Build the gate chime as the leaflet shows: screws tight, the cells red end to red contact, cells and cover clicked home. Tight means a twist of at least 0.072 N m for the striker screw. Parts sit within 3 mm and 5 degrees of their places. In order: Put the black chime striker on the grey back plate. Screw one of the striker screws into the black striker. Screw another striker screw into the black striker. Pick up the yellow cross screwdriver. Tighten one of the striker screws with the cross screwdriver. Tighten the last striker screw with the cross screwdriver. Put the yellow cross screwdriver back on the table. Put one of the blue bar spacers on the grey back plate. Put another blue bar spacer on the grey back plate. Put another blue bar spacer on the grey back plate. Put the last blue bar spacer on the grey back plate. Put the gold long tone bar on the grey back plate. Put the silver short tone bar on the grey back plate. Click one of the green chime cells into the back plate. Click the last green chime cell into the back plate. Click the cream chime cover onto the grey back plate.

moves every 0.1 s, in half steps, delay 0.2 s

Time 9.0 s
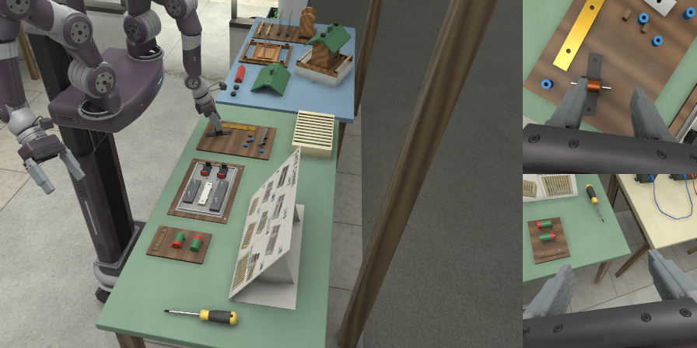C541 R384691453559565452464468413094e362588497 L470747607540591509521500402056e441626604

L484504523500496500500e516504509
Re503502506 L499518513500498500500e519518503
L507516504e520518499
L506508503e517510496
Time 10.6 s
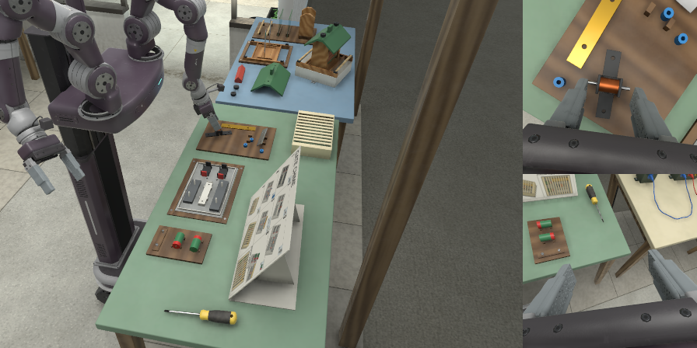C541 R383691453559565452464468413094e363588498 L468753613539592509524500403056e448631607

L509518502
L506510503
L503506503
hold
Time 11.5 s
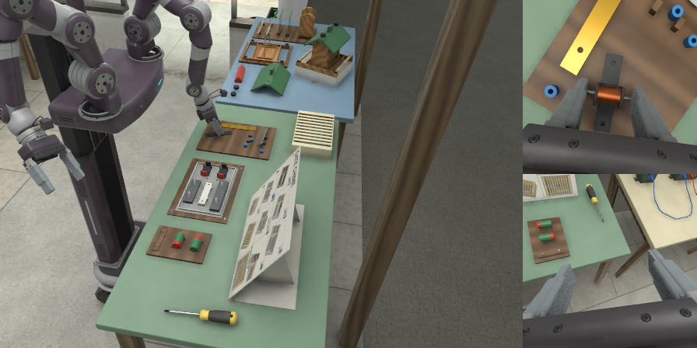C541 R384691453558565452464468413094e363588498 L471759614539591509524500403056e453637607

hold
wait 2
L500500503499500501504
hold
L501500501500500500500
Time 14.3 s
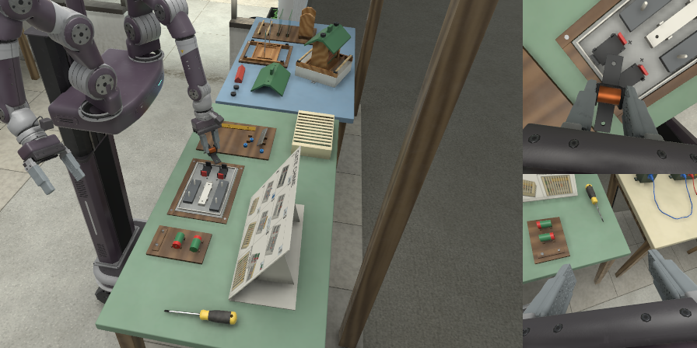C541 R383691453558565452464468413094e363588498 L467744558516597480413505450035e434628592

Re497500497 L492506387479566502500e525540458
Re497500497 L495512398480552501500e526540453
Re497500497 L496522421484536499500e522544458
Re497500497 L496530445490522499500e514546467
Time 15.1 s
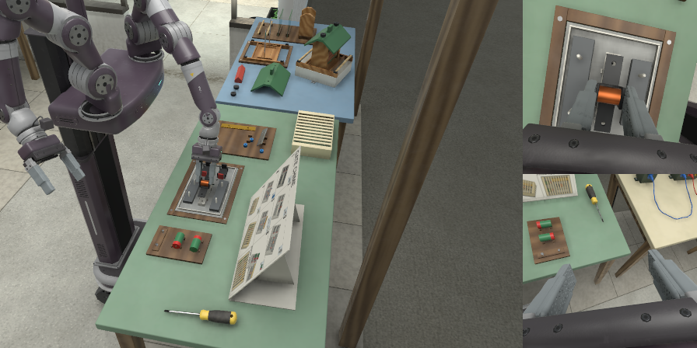C541 R384691453558565452464468413094e362588497 L464751521493592461402500518035e439645578

hold
hold
hold
L500504500500498500500
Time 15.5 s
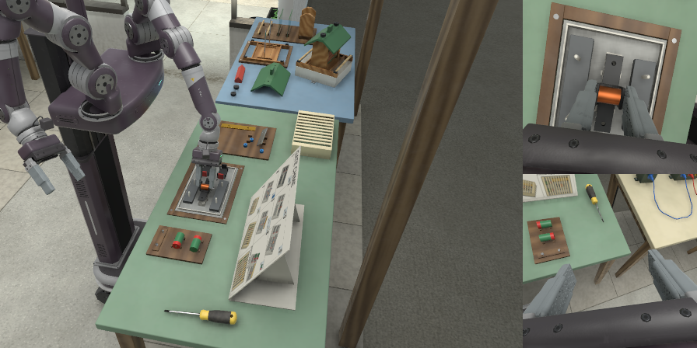C541 R384691453558565452464468413094e362588497 L464754521493592460402500518035e440647578

L500508500
L500510500
L499508501
L500506503
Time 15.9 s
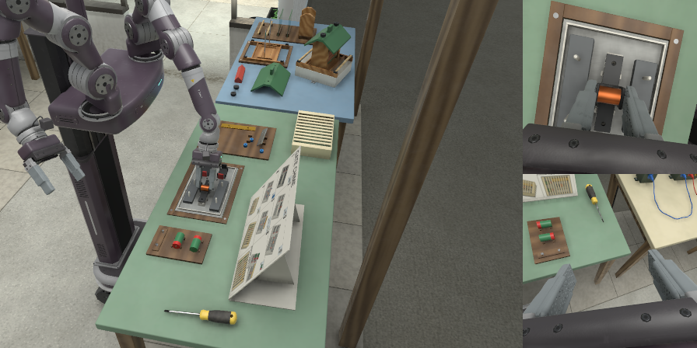C541 R384691453558565452464468413094e362588497 L464755521493592460401500517035e440648577

L501504501
hold
hold
L499502501501500499513
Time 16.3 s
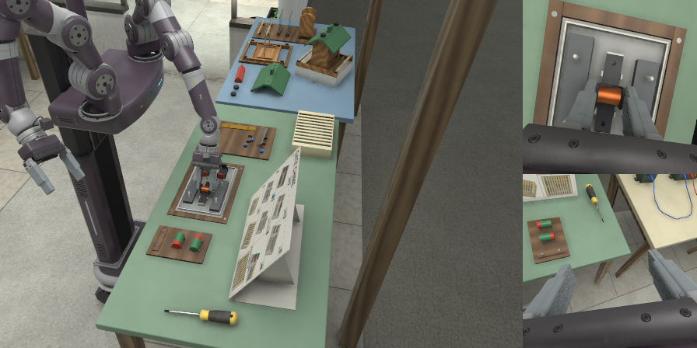C541 R384691453559565452464468413094e362588497 L464757521493591460401500517035e440650577

hold
L500500503
hold
hold
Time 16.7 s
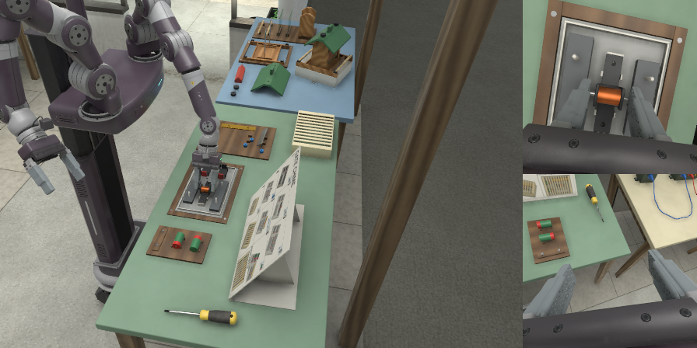C541 R384691453559565452464468413094e362588497 L464757520494592460401501517048e440650577

hold
hold
R500500503500498500500
R506502508500492503500
R515508516499482507500
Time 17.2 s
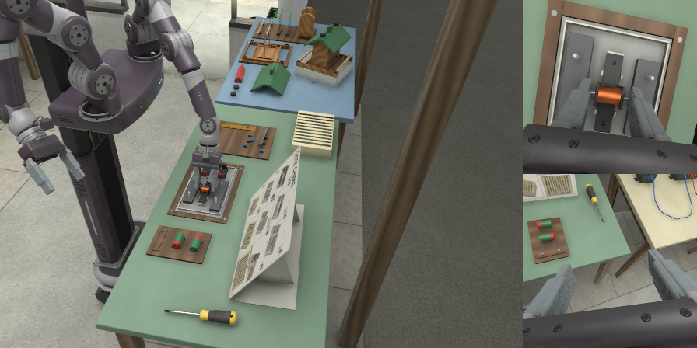C541 R384691453559565452464468413094e362588497 L464757521494592461401501517048e440650577

R525516526499470510500
R532524537498456514500
R535530548495442517500
R533536559492428520500
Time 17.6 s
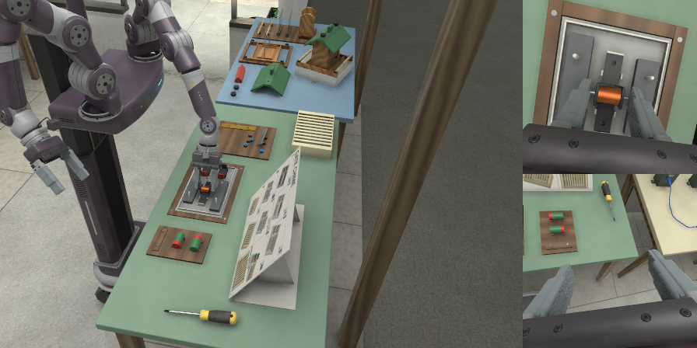C541 R387694457562568462481466408094e362588496 L464757521494592461401501517048e440650577

R529540569491414522500
R521544575488402525500
R508548577484390523500
R492550574481380521500
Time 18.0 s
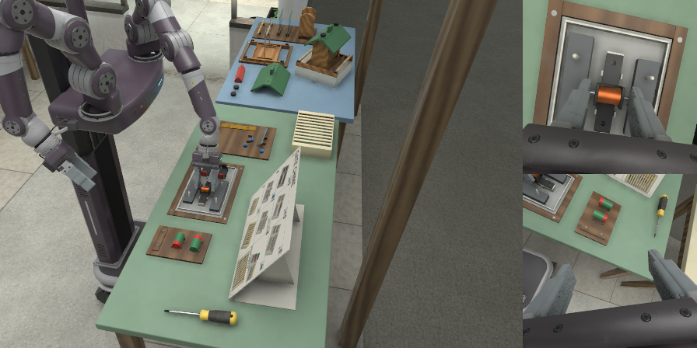C541 R394702470564576494538461416094e364591490 L464757521494592461401501517048e440650577

R475550564480370517500
R463550547478360512500
R455550526476350508500
R455548502476344503500
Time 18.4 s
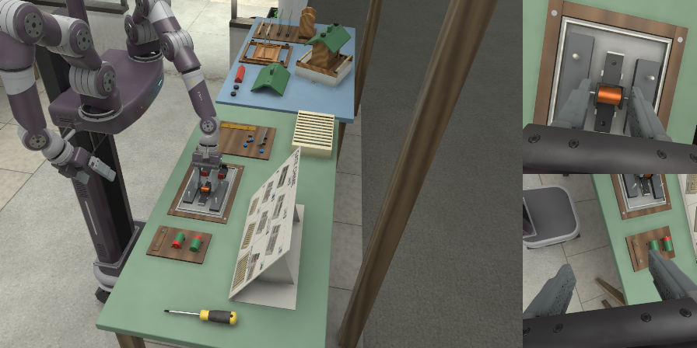C541 R391713484540586531591462487094e371595482 L464757521494592461401501517048e440650577

R461546478479340497500
R475546456483336492500
R496546439487332488500
R519544428489332485500
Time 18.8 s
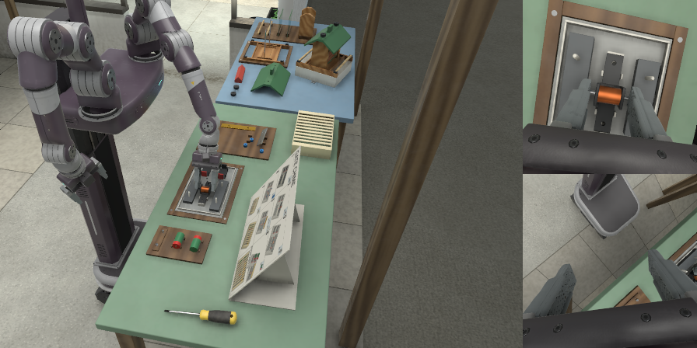C541 R382724482498592538545467583094e382601473 L464757521494592461401501517048e440650577

R546542428494334483500
R571540437498336482500
R588538450502340483500
R600536470505346483500
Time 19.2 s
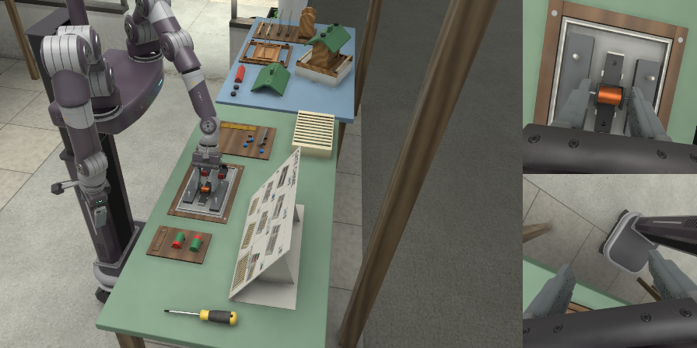C541 R388734467476596514433473569094e398609470 L464757521494592461401501517048e440650577

R604536489506354484500
R604532508509364487500
R597528524511374488500
R585526534511384488500
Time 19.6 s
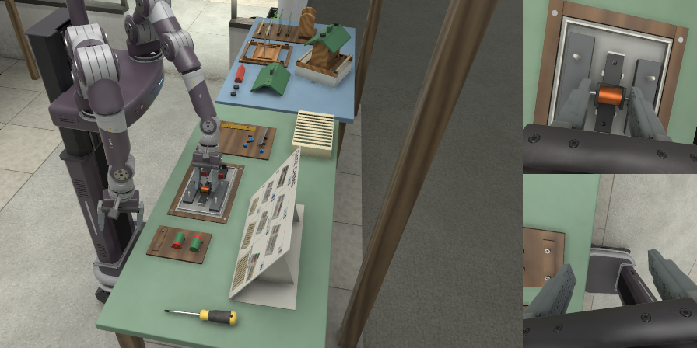C541 R409742462484599495407483468094e412616473 L464757521494592461401501517048e440650577

R570522542512396489500
R557518544511410491500
R545516543510424492500
R533512538508438497500
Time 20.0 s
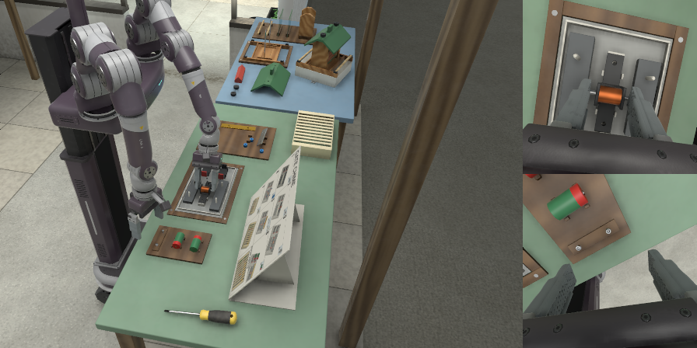C541 R426748469495600496461494408094e422621478 L464757521494592461401501517048e440650577

R524506530506454497500
R514504521506470497500
R506500511503484497500
hold
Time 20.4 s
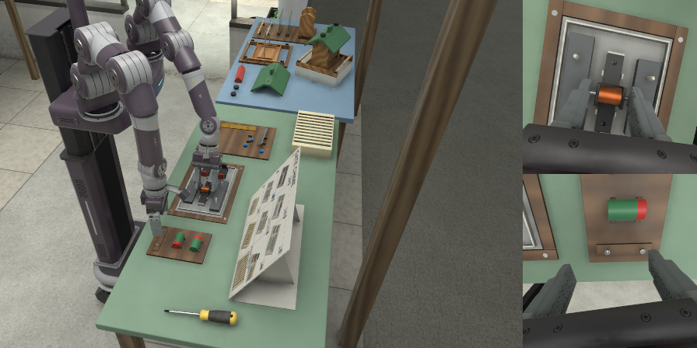C541 R433751476499600500502500400094e428624482 L464757521494592461401501517048e440650577

R499498501
hold
hold
hold
R497498503
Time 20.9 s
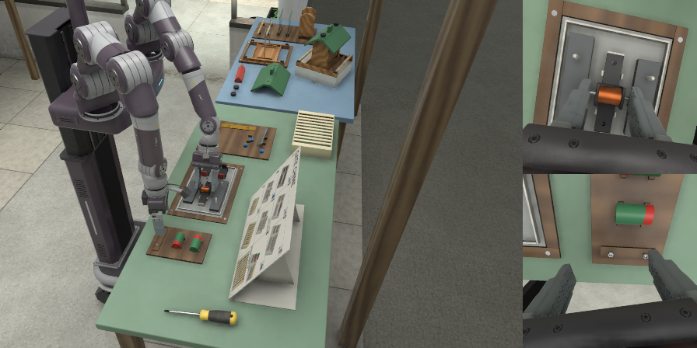C541 R433751477500600501506501400094e428624483 L464757521494592461401501517048e440650577

R496496504
R496496504
hold
hold
R499498501500500500460
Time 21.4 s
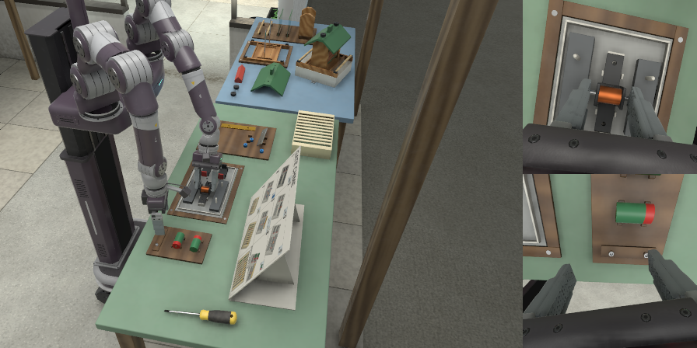C541 R433751477500600501506501400094e427624483 L464757521494592461401501517048e440650577

R499498501500500500460
R497498503500500500460
R499498504500500500470
hold
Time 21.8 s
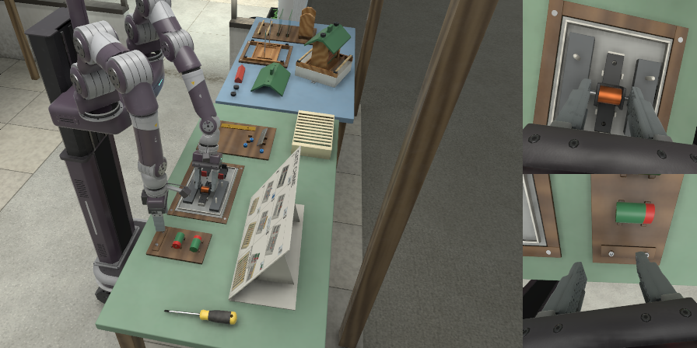C541 R433751477500600501506501400054e427624483 L464757521494592461401501517048e440650577

R499498501
hold
R499502501
R497510503
R497520503
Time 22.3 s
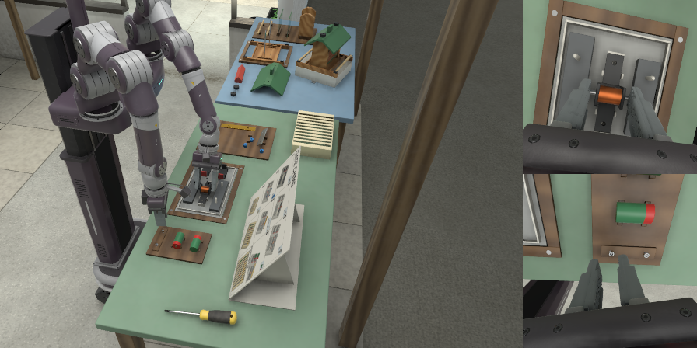C541 R433751477500600501506501400024e427624483 L464757521494592461401501517048e440650577

R497526500
R497530500
R497532500
R497528500
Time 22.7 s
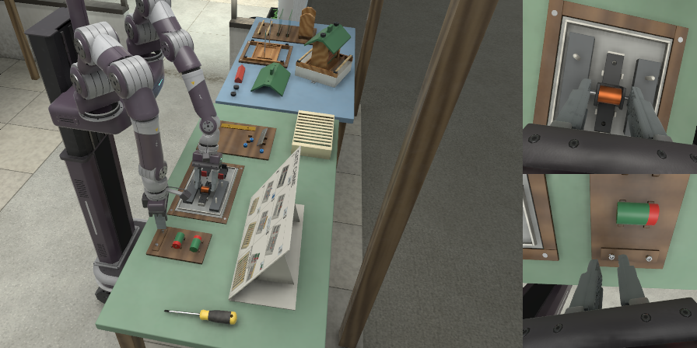C541 R433755477500600501506501400024e427628483 L464757521494592461401501517048e440650577

R497520503
R499512501
R499506501499502501500
hold
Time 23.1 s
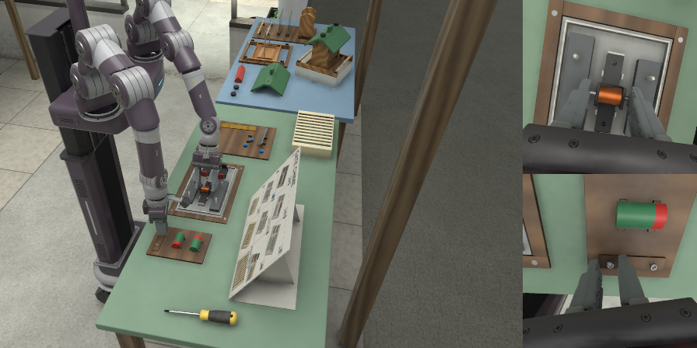C541 R432761477499600501506501400024e427635483 L464757521494592461401501517048e440650577

hold
hold
R499498501499500499483
hold
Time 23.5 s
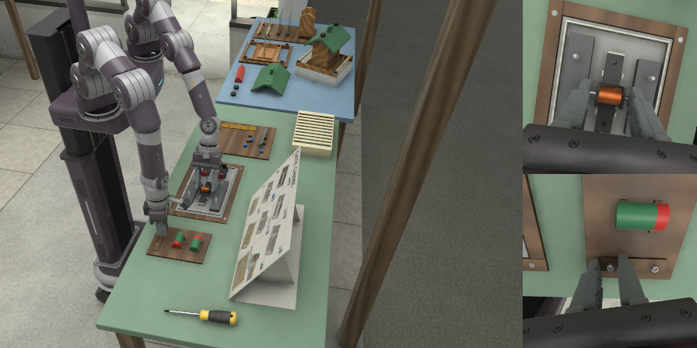C541 R432763476499600501505501400024e428636482 L464757521494592461401501517048e440650577

hold
hold
hold
hold
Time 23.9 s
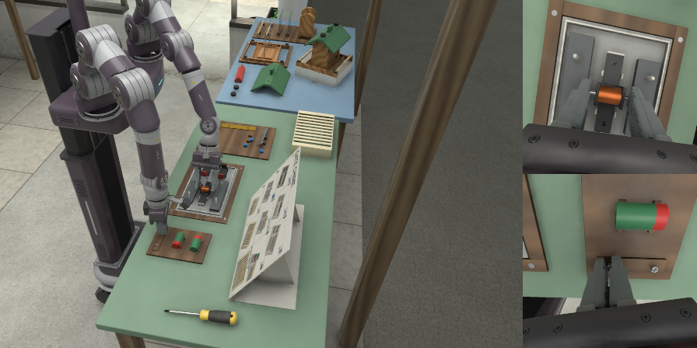C541 R433763476499600500505500400008e427636483 L464757521494592461401501517048e440650577

R497494503 L497494503
R499488504 L497488503
R499476504500498500500 L499476501
R502462504500494500500 L500462503
R512450519500472500500 L509440514
